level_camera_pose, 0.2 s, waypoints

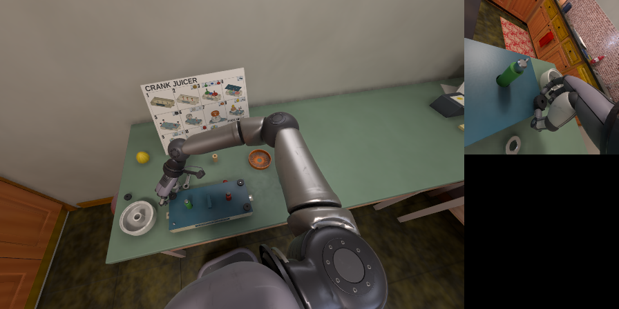R -212 578 218, 0 100 -1, -66 -1 -75, 17, tips 7 19 92, 16 59 93, 5 38 53, -9 36 46. Base. Head -22 55. Camera 631, 0 82 57, 100 0 0
R447645304500600499434499425017t500500500i500500500m500500500r500500500 B500500500 E500500

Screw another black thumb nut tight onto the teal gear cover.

R445642305501600499432500427024t504495499i499505499m500500505r501498506
